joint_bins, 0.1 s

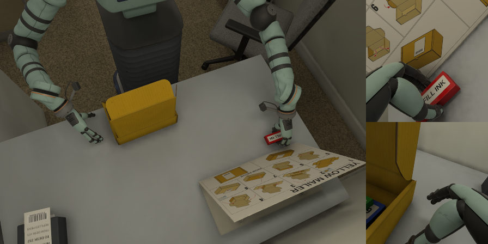R joints 3 46 5 116 82 -74 46, 438 -302 865, 0 50 -87, 100 -1 0, 81, tips 13 -11 103, 18 89 104, 4 90 105. L joints 62 42 -50 45 73 -51 28, 692 329 819, 0 0 -100, -100 1 0, 32, tips 13 -15 104, 18 -59 105, 3 -59 105. Torso joints 245. Base. Camera 844 -183 1760, -33 19 -93, 36 93 6

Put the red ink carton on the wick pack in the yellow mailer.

128 128 128 128 128 128 128 255 128 128 128 128 128 128 128 128 128 125 139 128 152 126 117 146 53 128 128 128 128 128 128 128 128 128 128 128 128 128
